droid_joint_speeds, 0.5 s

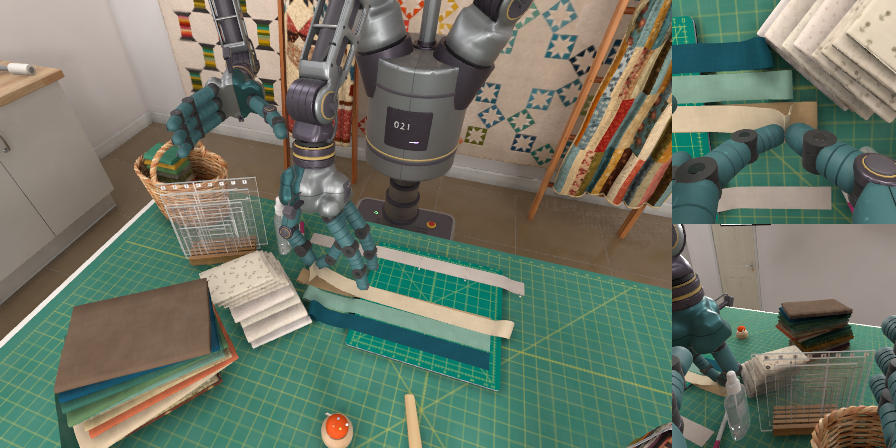R joints 50 36 1 133 107 74 -97, 643 -351 269, 91 40 -7, 40 -92 -1, 202, tips 0 -119 232, 37 116 235, 0 116 235, -37 116 235. L joints -45 68 -35 86 11 31 105, 776 -93 69, 22 6 -97, -5 -100 -8, 0, tips 0 16 231, 37 -125 232, 0 -11 232, -37 -124 232. Torso joints 246. Camera 1299 134 718, -68 -23 -69, -32 95 0

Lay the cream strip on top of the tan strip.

[0.00, 0.00, 0.00, 0.00, 0.00, 0.00, 0.00, 0.00, 0.000, 0.000, 0.000, 0.000, 0.000, 0.000, 0.000, 0.000, 0.000, 0.000, 0.000, 0.000, -0.01, 0.07, 0.01, -0.06, 0.02, 0.00, 0.04, 1.00, 0.000, 0.000, 0.000, 0.000, 0.000, 0.000, 0.000, 0.000, 0.000, 0.000, 0.000, 0.000, 0.000]
